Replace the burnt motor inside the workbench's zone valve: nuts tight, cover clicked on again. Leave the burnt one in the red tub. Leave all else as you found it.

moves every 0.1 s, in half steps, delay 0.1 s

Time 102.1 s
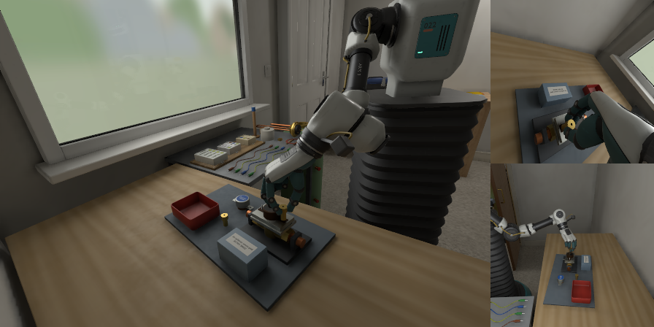C523 R519572356501600500401501485010t516534624i524558625m506560625r490540559l479540553e579548429

R501496503500384500500m499491496
R501496503498382499500
R499496502498382499500r499501499l500501499
R499496502498382499500
R499496502499386497500
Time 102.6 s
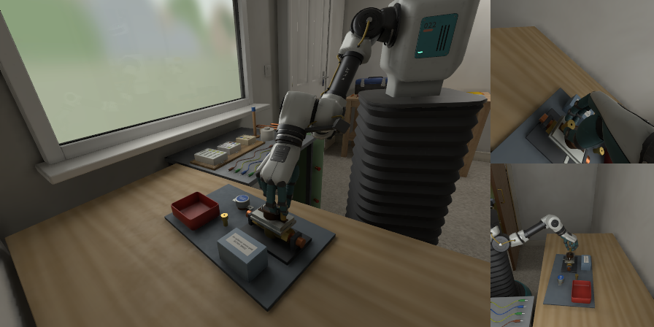C523 R519572356500600501459500409010t516534624i524558625m506560625r490541557l478541551e562547446

R497496501499388497500r500501499
R498496499499394497500
R498496499498394499500
R498496499498400499500t499514496i499494498m500494498
R498496499499436497500t499505498i500498499m500498499
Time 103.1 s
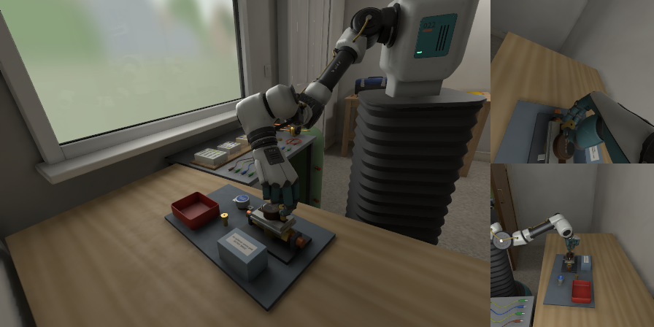C523 R519572356500600500542501409010t516534624i524558625m506560625r490542556l478542551e551536441

R501496498501480498500t500499500i500501500m500501500
R500496500503536499500t499497500i500503500m500503500
R502496501502580501500t499497500i499503500m500504500
R503496502500602500500m500503500
R505496503498604499500t499504500i499499500m500497500r500498507l501498506
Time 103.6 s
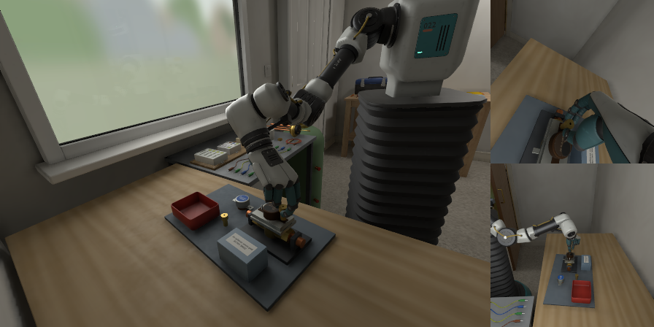C523 R518573356500600501545501411016t516531624i524561625m506562625r490542556l478542551e551535440

R504494500498574499500i500499500r500498510l501498509
R504496500500536500500m500496500
Rt500502500i500499500m501500500
R503498499500502500500t501509497i499495498m500497498r500500499l500500499
Rt502517494i499492497m500493497r500500497l500500497
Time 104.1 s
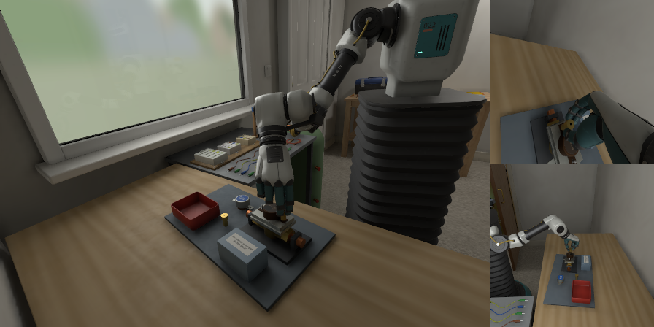C523 R519572356500600500494500400014t515532625i524561625m506561625r490540566l479539559e556543447

Rt503521492i499491497m499492496
Rt502518494i499493498m500493497r500500497l501500497
R503494499500488500500t502520493i498491497m500492497r500500497
R503494499500458500500l501501498
R501496498500430500500t503518493i498492497m499493497r500500497l500500498
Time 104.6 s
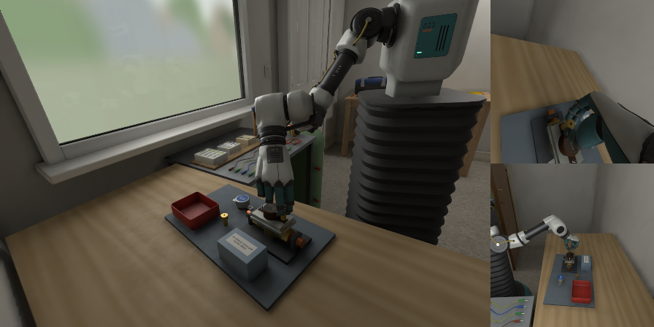C523 R519572356500600500496500400010t515534624i524559625m506559624r490540561l479539555e556543447

R501496498500416500500t502514496i499495499m499495498l500500498
R503496499500416500500t502515495i499494498r500501497l500500498
R503496499498416499500t502517494i499493498m500495498l500501498
R503494499498426499500t502519493i498491497m500494497r500501498
R503488499500458500500t502520492r500501499l500501499
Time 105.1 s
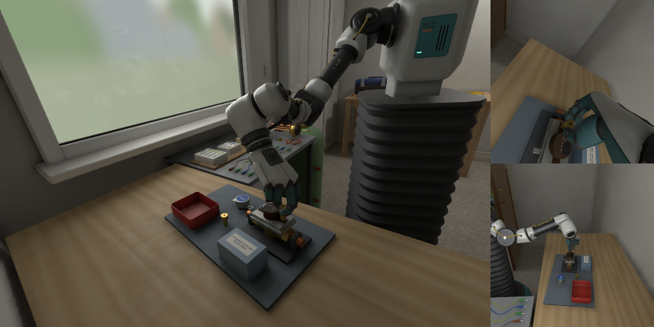C523 R519572356500600500559500419010t516534624i524559625m505558624r490541558l479540552e551533435

R503486502502484501500t502519493i498490496m500493497l500501499
Rr499501499
R502494504500500500500t502513496i499492497m500495498r499501499
Rt502512497r500501499
hold
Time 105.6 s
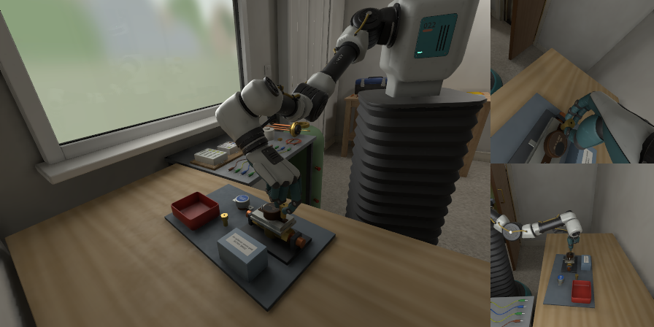C523 R519571356500600500573500432009t514535623i524560625m505559625r490542556l478542551e550528429

Rt502512496i498493498r500501500
hold
hold
R503476502500504500500
R498460503500508500500
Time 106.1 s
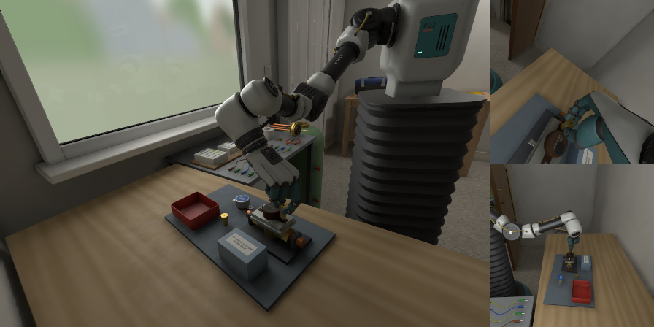C523 R519571356500600500573500431010t514535624i524560625m505559625r490543556l478542551e550528430

R484458507500518500500
R469472509500530500500
R459484510500538500500
R453490511500540500500
R455496512500540500500
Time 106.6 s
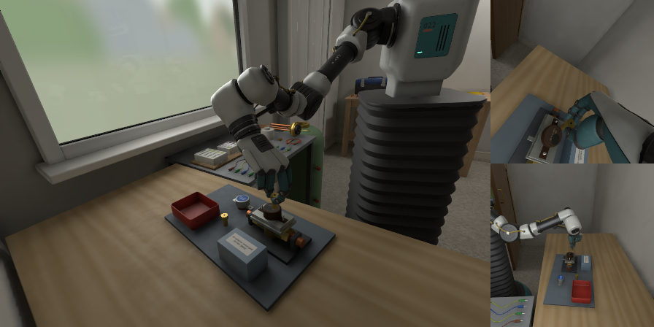C523 R513564357501600500559500419010t514535624i524560625m505559625r490543556l478542551e547527434

R453496511499540502500
R453496511499538502500
R452496513499540502500
R455496512500540500500
R453496511500540500500
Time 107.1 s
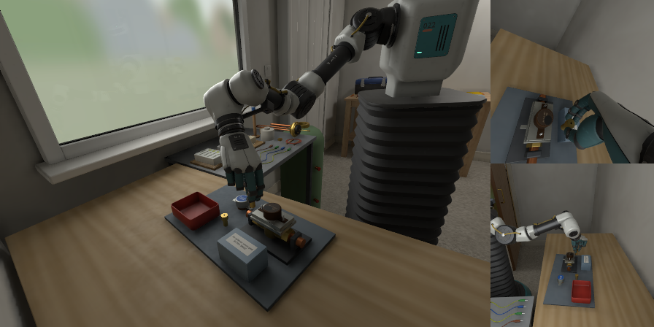C523 R500565359501600500528500404010t514535624i524560625m505559625r490543556l478542551e544527440

R453496511500540500500
R452496513501540503500
R453496511501540503500
R453498511499540502500
R456502510499538502500t503513496i498491497
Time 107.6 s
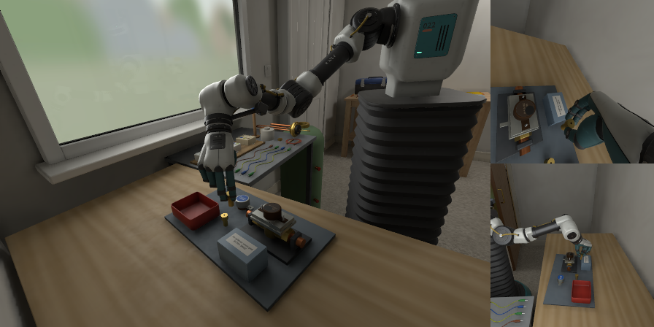C523 R487565362501600500490500400010t514535624i524560625m505559625r490543556l478542551e542527443

R458508511502538501500t503512496i498492497
R461516509502540501500t503513496
R466526510500540500500t503512496i499492497
R476536509499540502500t503514495i499491497
R484542507499540502500t502512496i499492497
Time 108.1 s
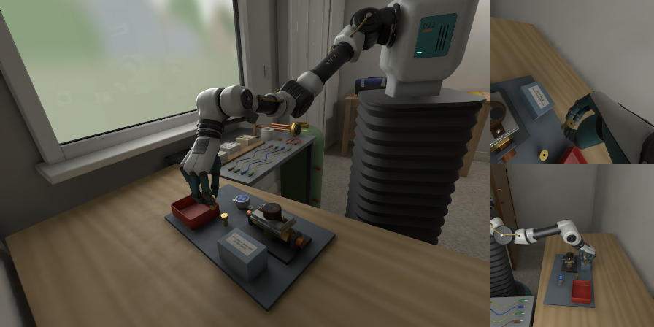C523 R477568364501600500461501408010t515535624i523560625m505559625r490543556l478542551e543527441

R494544501501540503500t502514495i498491497
R499546502502538501500t502512496i498492497
R504548500500532500500t503514495i498491497m501494497
R503550502499526502500t502512496i498492497m501495498
R503546502
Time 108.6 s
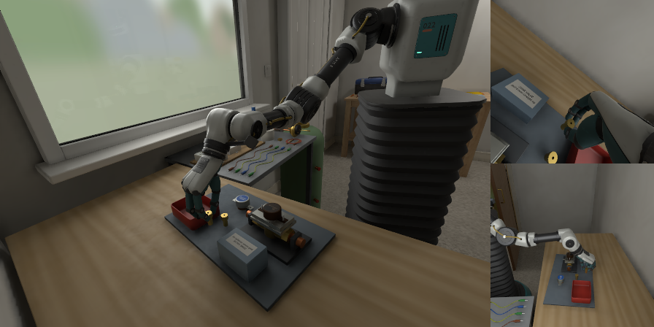C523 R474582365501600500431501427010t515535624i524560625m506559624r490543556l478542551e549533437

R503540502
R503528502500500500500
R503518502
hold
hold
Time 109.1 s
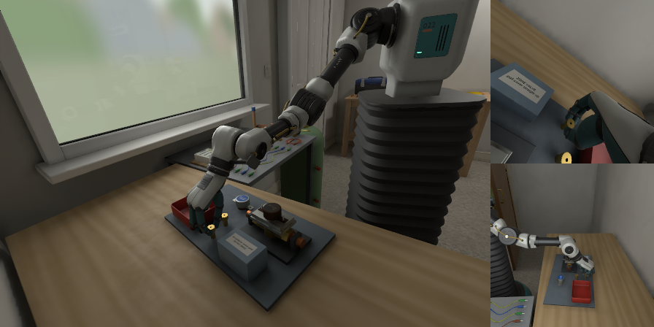C523 R474591365501600500429500430010t515535624i523560625m506559625r490543556l478542551e551533435

Rt502515495i499491497
hold
Rt502514496i499492498
Rt503516495i498491497m499494497
Rt503518494i498490497m499493497
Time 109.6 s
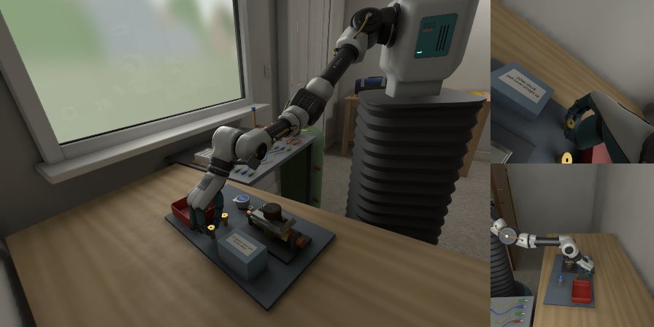C523 R474591365500600500429500430010t515535624i524560625m506559625r490543556l478542551e551533435

Rt501509497i499495498m500496498
Rt500499500i500500499m501500500
Rt500497500i500502500m501503500
Rt500496500i500504500m500505500
Rt500493500i500508501m500508501r500499502l500499501
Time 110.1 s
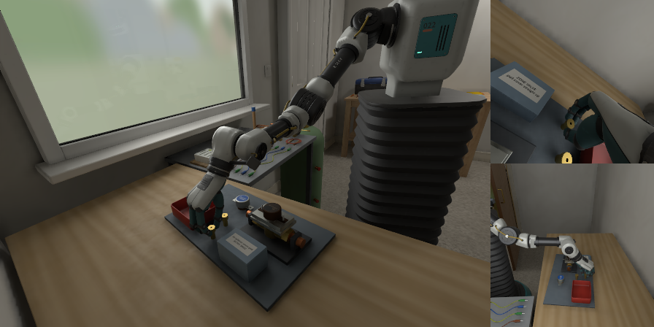C523 R474591365501600500429500430013t515532624i525561625m506560624r490543556l478542551e551533435

Rt500493500m500507501r500500504l501497503
Rt500496500i499504500r500499504l501498505
Rr500497504
Rr500498504l500500502
Rr500499505l500500502
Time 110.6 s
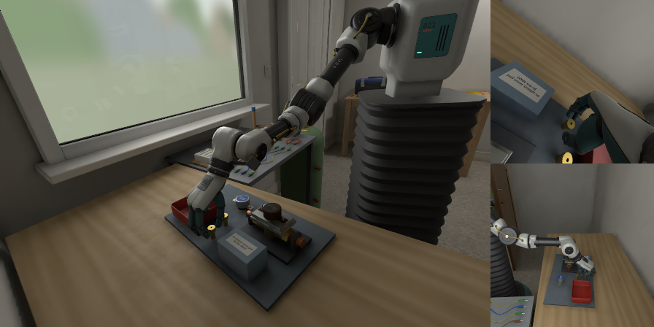C523 R474591365501600500429500430028t515526624i524568625m506568625r490540561l479539556e551533435

R503484502t500488500i500512500m500512500
R503464502t500485500i500515500m500514500l500500502
R503438502i500512500
R504416500m500505500l501500502
R519408500
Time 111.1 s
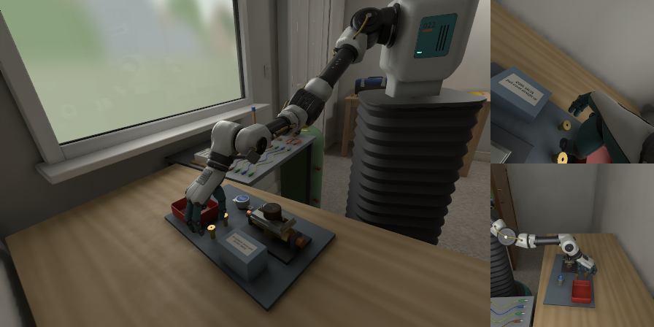C523 R474583365500600500429500430055t515512624i524582625m507582625r490540566l478539558e549533438

R543412498
R573434496
R593458494
R605482494
R607494493
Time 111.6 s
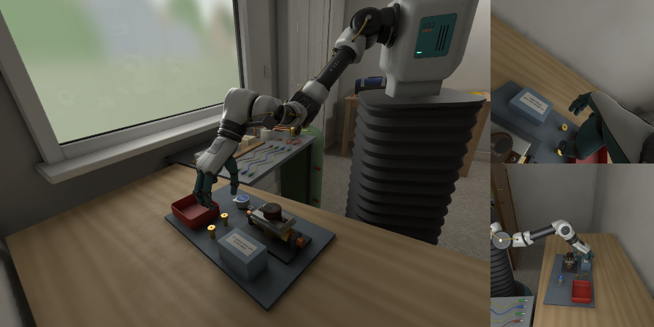C523 R489567364500600500429500430057t515510624i524583625m507583625r490540566l479539559e552539446

R605498494
R591500493
R574502494
R554506496
R532506498
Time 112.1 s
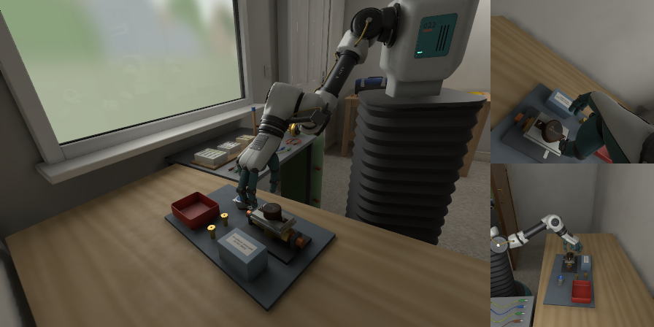C523 R510568362500600500429500430057t515510624i524583625m507583625r490540566l479539559e561547447

hold
hold
hold
hold
hold
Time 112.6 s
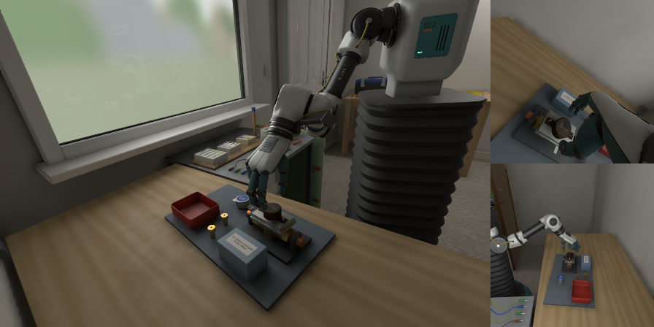C523 R513569362501600500429500430057t515510624i524583625m507583625r490540566l479539559e564548447

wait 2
R502512501
R500526500
R503534499502500501500
R503528499
R504524500
R502516501
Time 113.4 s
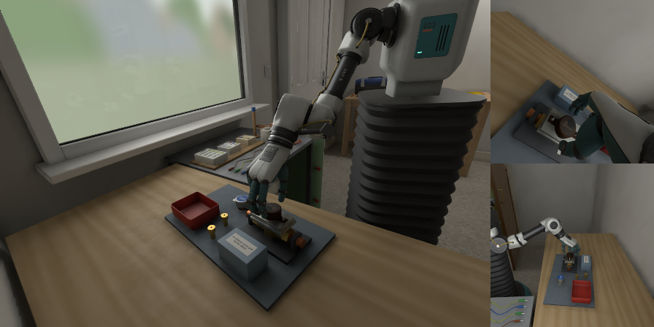C523 R513575362500600501429501430057t515510624i524583625m507583625r490540566l479539559e566549447

hold
hold
hold
Rt500506500i500495500m500495500
hold
Ri500495500m500495500
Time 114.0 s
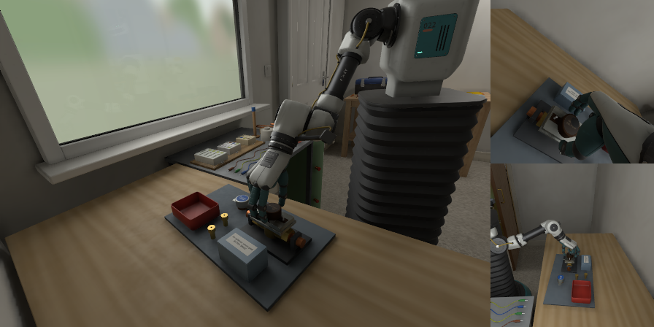C523 R513578362500600501429501430052t515513624i524580625m507580625r490540566l479539559e567550447

Rt500504500i500495500m500495500
Rt500504500i500495500m500495500
Rt500504500i500495500m500495500
Rt500504500i500495500m500495500
Rt500499500i500499500m500498500
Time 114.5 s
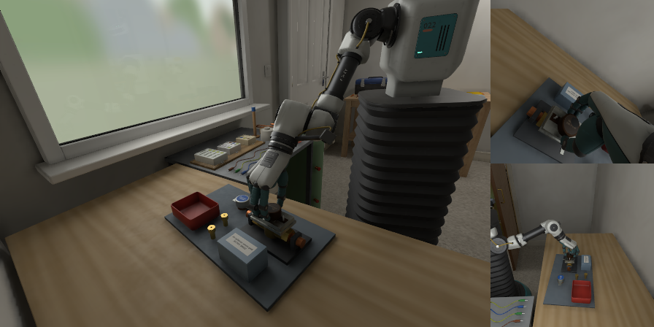C523 R513578362500600501429501430039t515518624i524573626m507573626r490540566l479539559e567550447

Rt501507499i500497499m500497499r500500499
Rt501516497i499494498m500494497r500500497l500500498
Rt502523495i499490498m499491497
Rr500500497l501500497
Ri499489498m500489497r500500497
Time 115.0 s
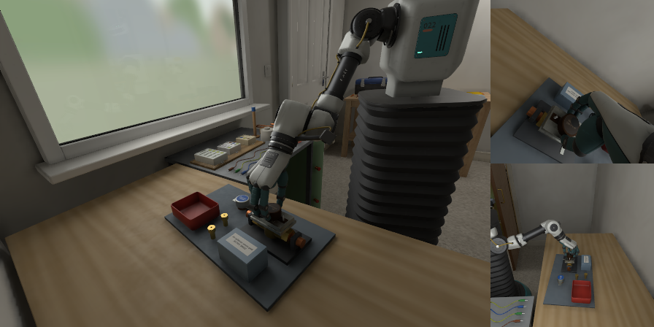C523 R513578362500600501429501430036t515521624i524572625m506572625r490540563l479539557e567550447

Rl501501498
Rr500500497l500500498
Rl500500498
Rr500501497l500500498
hold
R503488502r500501498l500501498
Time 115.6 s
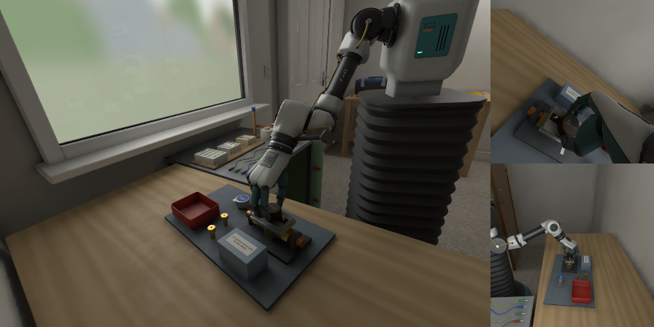C523 R513578362500600501429501430036t515520624i524572625m507571625r490541558l479540553e567550447

R503478502
R502472501
R502470501r499501499l500501499
R496464502500504500500
R489460507500510500500
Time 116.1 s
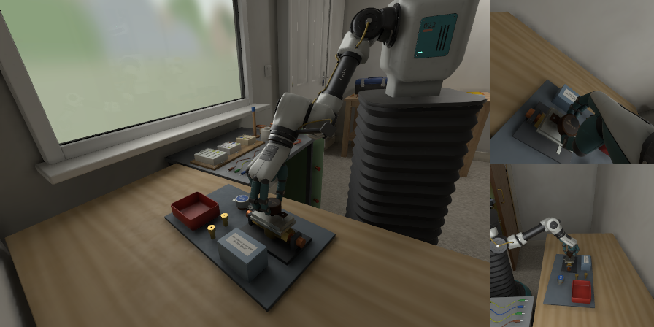C523 R513572362500600501428501431036t515520624i524572625m507571625r490542557l478541551e565549447

R461466521500518500500r500502499
R436476536500524500500
R414486548500530500500
R404494553499532502500
R401496554499534502500
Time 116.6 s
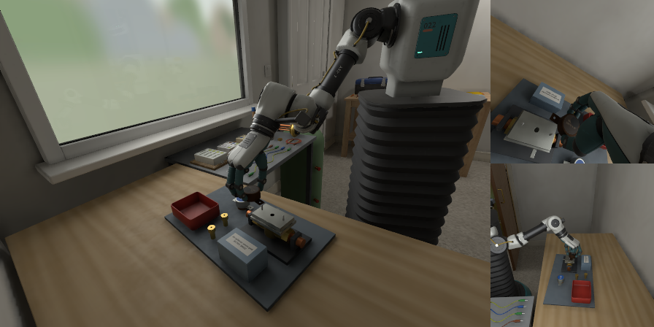C523 R499568369501600501417501445036t515520624i524572625m507571625r490543556l478541551e557545449

R401494554500534500500
R402494552500536500500
R401494554501534503500
R403498555501534503500
R406502553501534503500
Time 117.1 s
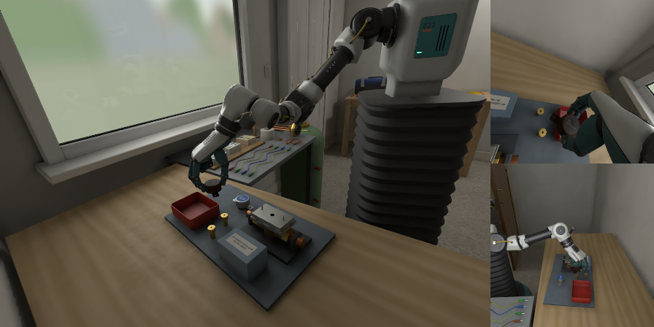C523 R473568382500600500404500471036t515520624i524572625m507571625r490543556l478541551e547536452

R423524544500532500500
R443544531500528500500
R471550517501520503500
R491540506501514503500
R503522502
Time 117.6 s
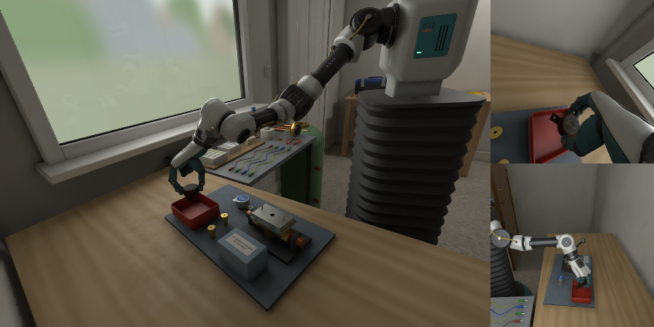C523 R457577391500600500400500494036t515520624i524572625m507571625r490543556l478541551e544530445

hold
hold
hold
hold
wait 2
R504516500
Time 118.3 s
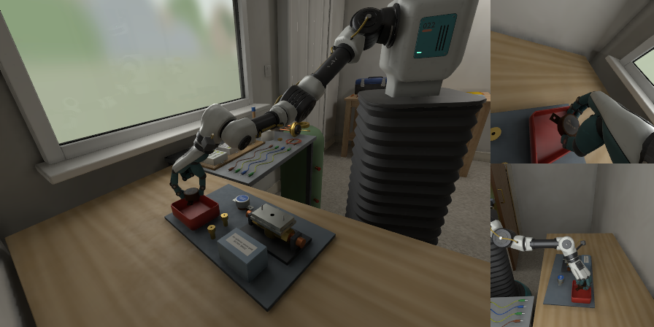C523 R458579390500600501400500496036t515520624i524572625m507571625r490543556l478541551e545531443

R506538499500502500500
R508552498
R506548499
R503534502
R503520502
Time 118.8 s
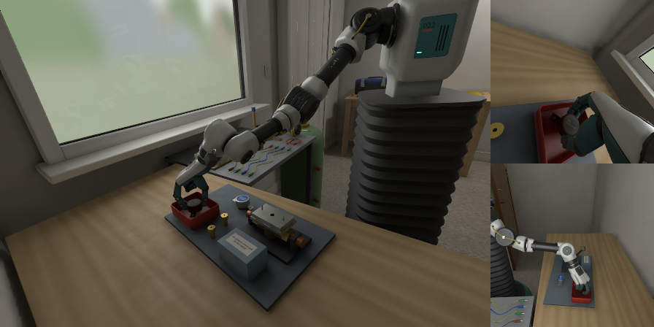C523 R458589390500600501400500497036t515520624i524572625m507571625r490543556l478541551e547532440

hold
R503498502
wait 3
R503496502t501511498i499494499m500495499
Rt501500500i500499500m500499500
Rt500498500i500502500m500502500
Rt500496500i500504500m500504500
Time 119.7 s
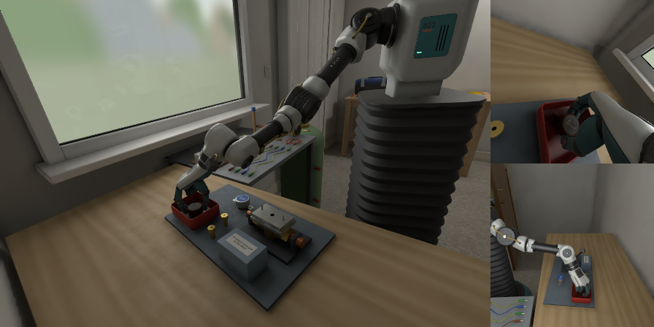C523 R458592390500600501400500497038t515519624i524572625m507572625r490543556l478541551e548531438

Ri500504500m500504500
hold
Rt500499500m500502500r500498504l500500503
Rt500501500r500499503l500499503
R503482502t500501500r500498506l501498506
R503462502i499501500r500499504l500499503
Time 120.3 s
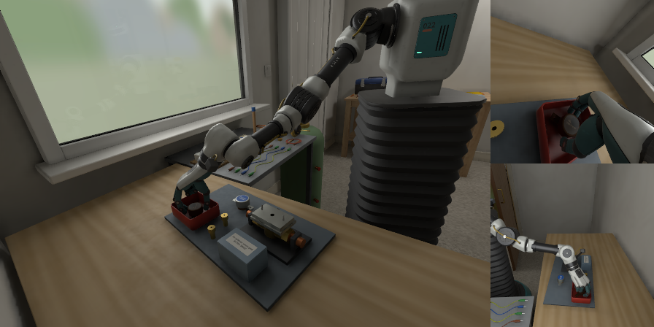C523 R458592390500600501400500497046t515516624i524576625m507577626r490542559l478541554e548532438

R505442503497494501500t500494500i499507500m500506500r500500504l500500503
R513434506498484499500r500500502l500500502
R530440509500472500500r500500502
R550458510500466500500r500500502
R567478513500462500500r500500502l501500501
